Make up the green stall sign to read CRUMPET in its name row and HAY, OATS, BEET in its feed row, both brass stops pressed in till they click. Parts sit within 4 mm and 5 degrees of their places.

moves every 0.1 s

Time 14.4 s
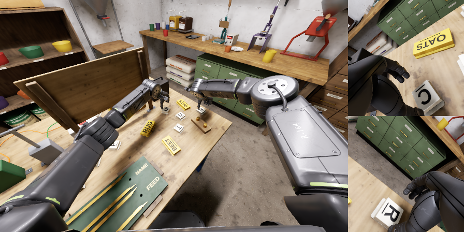C548 R543624386500600500572500569056t512505604i518574605m503574605r490575602l477576592e564552309 L483624388500600500458500409056t513495605i520427606m505426605r492466556l482467550e436583302

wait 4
L499499498
hold
hold
hold
L499507498500499500500
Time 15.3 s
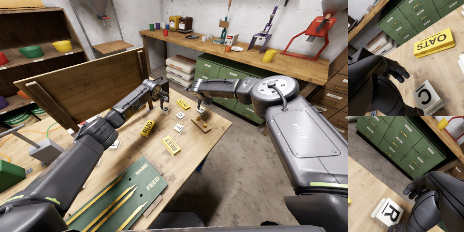C548 R543625386500600500572500569056t512505604i518574605m503574605r490575602l477576592e564552309 L483624388500600500459500409056t513495605i520427606m505426605r492466556l482467550e436583302

L499515498
L499520498
L500519498500499500500t500498500i500501500m500503500
L500517498t500495500i500504500m500505500
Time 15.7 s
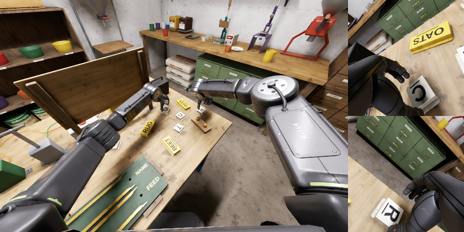C548 R543625386500600500572500569056t512505604i518574605m503574605r490575602l477576592e564552309 L483631388500600500460500408054t513494605i520427606m505428605r492466556l482467550e436585301

L500514498m500505500
L500509498t500496500i500504500m500505500
Lt500496500i500504500m500505500
Lt500496500i500504500m500505500
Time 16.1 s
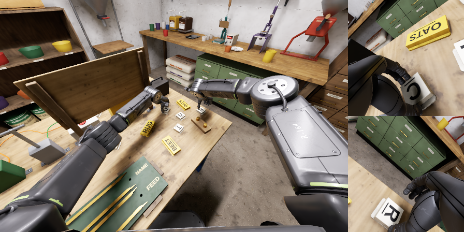C548 R543625386500600500572500569056t512505604i518574605m503574605r490575602l477576592e564552309 L483634388500600500460500408043t513489605i520433606m505434605r492466556l482467550e437587301

Lt500496500i500505500m500505500
Lt500501500i500505500m500500499
Lt500499500i500501500m500501500
Lt500487498i500505499m500506498r500500498
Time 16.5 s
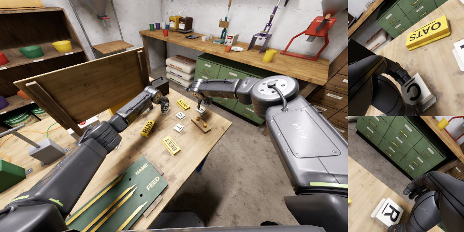C548 R543625386500600500572500569056t512505604i518574605m503574605r490575602l477576592e564552309 L483634388500600500460500408042t513490605i520435606m505435605r492466556l482467550e437587301

L500497499t501475495i499510498m500512497l501500498
L500484499t502469491i499514496m499515495r500500497
L499469497500501500500t503470492i499514497l501499498
L497459487500506500500t503469491i499516496m499516495r500500498l501500498
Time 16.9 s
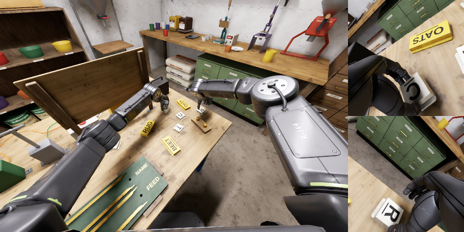C548 R543625386500600500572500569056t512505604i518574605m503574605r490575602l477576592e564552309 L483630388500600500460500408038t513487604i520436605m505436605r492466553l482467548e437586301

L495458475500513500500r500500498l500500498e468493497
L490470456500524500500r500500498l500500498e453502488
L486483439499534500500
L483494427499541500500r500500498l500500498
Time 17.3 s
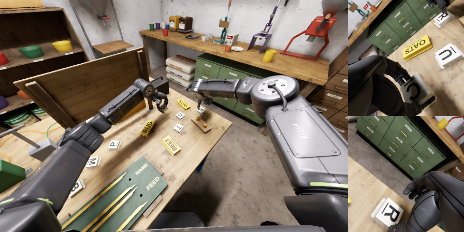C548 R542624386499600500572500569056t512505604i518574605m503574605r490575602l477576592e564552309 L481619377500600501442501419038t513487604i520436605m505436605r492466551l482467545e423586298

L482499421499544500500
L482500420499545500500
L482500419499545500500r500499498l500499499e452498471
L482500420499546500500e455489474
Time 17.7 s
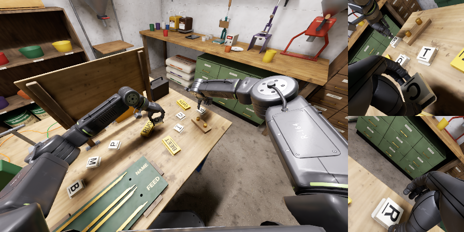C548 R543625386500600500572500569056t512505604i518574605m503574605r490575602l477576592e564552309 L474619349499600502408500461038t513487604i520436605m505436605r492466548l482466544e406589288

L482500420498546500500e457481476
L482500420498546500500e462477478
L483500419498545500500e466474479
L483500419498545500500i498516497r499499499l500499499e470471481
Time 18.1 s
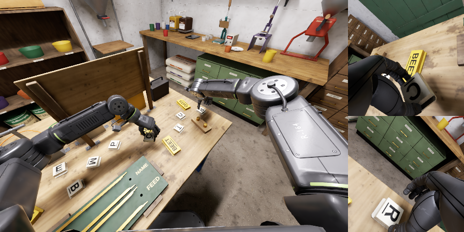C548 R543624386500600500572500569056t512505604i518574605m503574605r490575602l477576592e564552309 L469619327499600502400499504038t513487604i520436605m505436605r492465548l482466543e392582280

L482501420498545500500e474467484
L482503421498544500500e478467486
L483506425498542500500e484472489
L487513438498535500500e490485492
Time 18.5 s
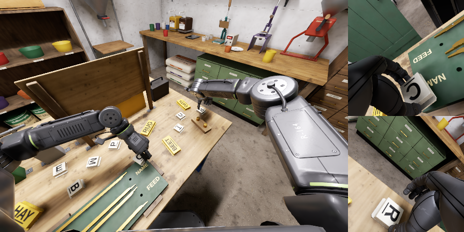C548 R543625386500600500572500569056t512505604i518574605m503574605r490575602l477576592e564552309 L463620300500600502417499555038t513487604i519436605m505436605r491465547l482465542e384572275

L490517454498526500500
L494515472498516500500
hold
hold
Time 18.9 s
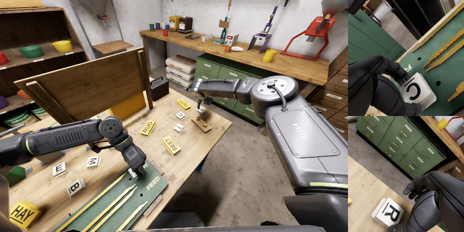C548 R543624386500600500572500569056t512505604i518574605m503574605r490575602l477576592e564552309 L461625290500600500428500570038t513487604i519436605m505436605r491465547l482465542e382571273

L501501498
hold
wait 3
L501500500
hold
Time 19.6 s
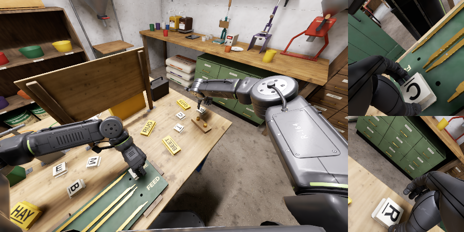C548 R543624386500600500572500569056t512505604i518574605m503574605r490575602l477576592e564552309 L461625290500600500428500570038t513487604i519436605m505436605r491465547l482465542e383571273

hold
hold
L500506498501500500500
L497512495
L492513489
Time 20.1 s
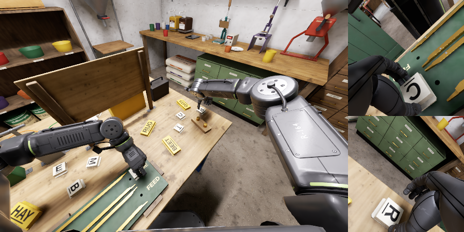C548 R543624386500600500572500569056t512505604i518574605m503574605r490575602l477576592e564552309 L461627290500600500428500570038t513487604i519436605m505436605r491465547l482465542e382572273

L485509483
L481504479
L480502477t503476495i499512498m500512497r500499500
L485500482t501492499i500504499m500504499r500499500
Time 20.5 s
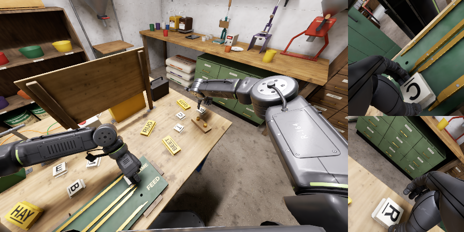C548 R543624386500600500572500569056t512505604i518574605m503574605r490575602l477576592e564552309 L456629286500600501428500570038t513487604i519436605m505436605r491465547l482465542e378571266

L491500489t500501500i500499500m500499500r500501500
Li500498500m500498500r500501500
Lt500501500i500498500m500498500
Lt500501500i500498500m500498500
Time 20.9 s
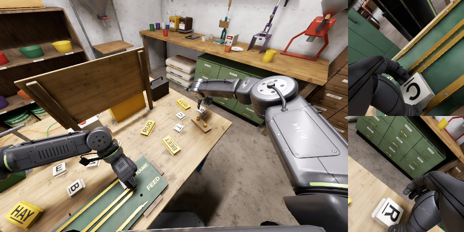C548 R543624386500600500572500569056t512505604i518574605m503574605r490575602l477576592e564552309 L453629282500600500428500570043t513490605i520434605m505434605r491465547l482465542e376571263

Lt500505500i500495500m500495500r500500501l500500501
Lt500507500i500493500m500492500r500502502l500501503
Lt500505500m500494500r500501505l501503504
Lt500502500l500501503
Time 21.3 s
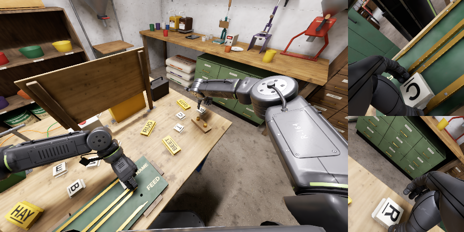C548 R543624386500600500572500569056t512505604i518574605m503574605r490575602l477576592e564552309 L453629282500600500428500570056t513496605i520427605m505427605r491467551l482467546e377571263

Ll500500502
Rt500496501i501505501m500502501r500494499l500499500 Lr500500502l500500501
Rt500491500i501510500m501508501r500479492l502484502 Ll501500501
Rt500487499i502513499m502512500r501464474l505464491 Lt500499500r500500502l501500501
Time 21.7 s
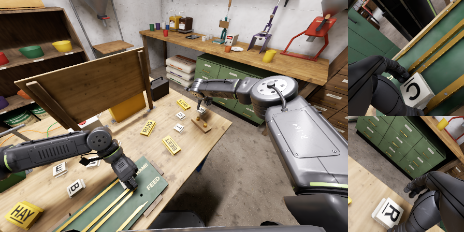C548 R543624386500600500572500569069t512499605i519582606m504579606r490559597l478565593e564552309 L453629282500600500428500570057t512496605i520427605m505426605r491466553l482467547e377571263

Rt500489498i502510498m502513499r502468462l506459469 Lr500500502l500500501
Ri501505499r502483464l502476459 Ll500500501
Rm500504500r501496480l500496471 Lr500500501l500500501
Rl500502490 Ll500500501
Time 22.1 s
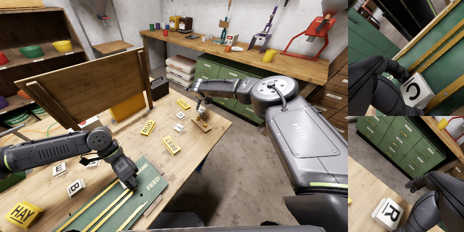C548 R543624386500600500572500569081t512490603i520589604m505590605r492534557l482532553e564552309 L453629282500600500428500570056t513495605i520427605m505426605r491466555l482467549e377571263

Rr500500498l501500498
Rl500500498 Ll501500501
Rr500500499
Rl500501498
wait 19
R501507499500501499500t500508502i500497501m500497500 L500485499
R502515499499502499500t500514502i500492501m500491500 L499470500500497501500
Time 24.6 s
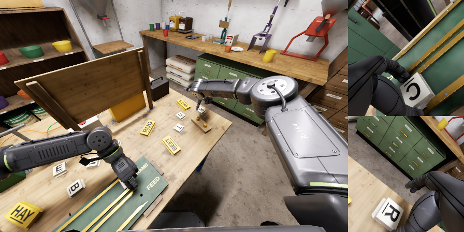C548 R543625386500600500572500569081t512491603i520588605m505589605r492534556l482533550e564552309 L453628282500600500428500570056t513495605i520427605m505426605r492466555l482467550e376570263

R502519499t500509501i500488501m500488500 L493458505500488501500
R501519499500502500500t500505500i500496500m500495500 L485455511500478500500
R501516499t500503500i500497500m500495500 L477456517500466500500
R500515498t500504500i500497500m500495500 L471457521500458500500
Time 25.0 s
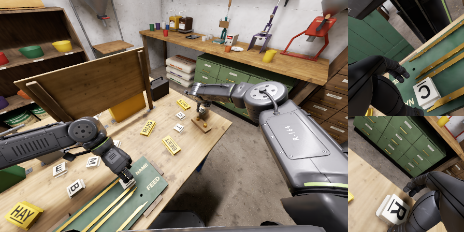C548 R543631386500600500574500567065t512502605i520579606m505579605r492534556l482533550e562557309 L449615285499600501416499555056t513495605i520427605m505426605r492466555l482467550e373564256

R501509498500500500500t500505500 L468458523500453500500
R501505498t500504500i500497500m500495500 L467457524500452500500
Rt500504500i500497500m500495500 L467458524500451500500
R501500499t500504500i500497500m500495500 L468457524500451499500
